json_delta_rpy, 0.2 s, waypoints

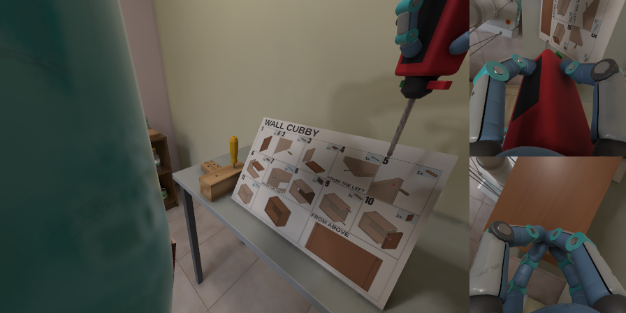R 538 -162 288, -34 45 -83, 92 -3 -40, 9, tips 0 -12 119, 2 0 121, 0 11 119, -10 0 118. L 439 161 420, 1 0 -100, 46 89 1, 35, tips 0 24 122, 24 0 123, 0 -24 122, -25 0 122. Base. Head 60 25. Camera 123 80 386, 46 78 -43, 86 -51 0

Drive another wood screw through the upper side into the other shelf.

{"right": {"position": {"x": 0.5, "y": -0.4, "z": 0.1}, "rotation": {"roll": 0.2, "pitch": 0.2, "yaw": 0.2}, "grip": 0.00, "thumb": {"thumb_x": 0.0, "thumb_y": 10.7, "thumb_z": -5.9}, "index": {"index_x": -16.1, "index_y": 0.0, "index_z": -13.2}, "middle": {"middle_x": 0.0, "middle_y": -15.9, "middle_z": -10.9}, "ring": {"ring_x": 15.8, "ring_y": 0.0, "ring_z": -9.7}}, "left": {"position": {"x": -11.3, "y": 99.4, "z": 0.0}, "rotation": {"roll": -0.1, "pitch": 0.1, "yaw": 13.1}, "grip": 0.16, "thumb": {"thumb_x": 0.0, "thumb_y": -28.0, "thumb_z": -16.8}, "index": {"index_x": -39.0, "index_y": 2.0, "index_z": -25.9}, "middle": {"middle_x": 0.0, "middle_y": 36.9, "middle_z": -25.0}, "ring": {"ring_x": 37.0, "ring_y": 2.0, "ring_z": -25.0}}, "base": {"forward": 0.3, "left": 0.0, "turn_left": 0.0}, "head": {"pan": -0.2, "tilt": 0.0}}
